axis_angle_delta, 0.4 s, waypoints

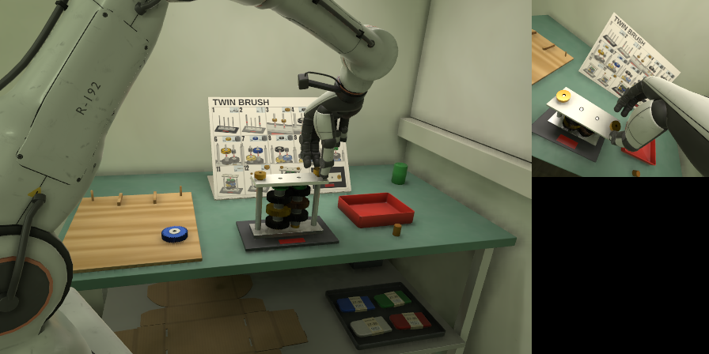R 712 91 171, 0 0 -100, 55 84 0, 45, tips 18 30 177, 33 97 178, 9 97 178, -14 57 94, -31 55 85. Base. Camera 9 -399 459, 69 63 -36, 69 -72 5

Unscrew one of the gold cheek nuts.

position: 0.8 -0.6 0.1; rotation: -0.08 -0.49 0.87 0.2; gripper: 3.1; thumb: 0.2 1.5 -0.2; index: 0.0 0.0 0.0; middle: 0.0 0.0 0.0; ring: 0.0 0.0 0.0; little: 0.0 0.0 0.0
base: 0.0 0.0 0.0
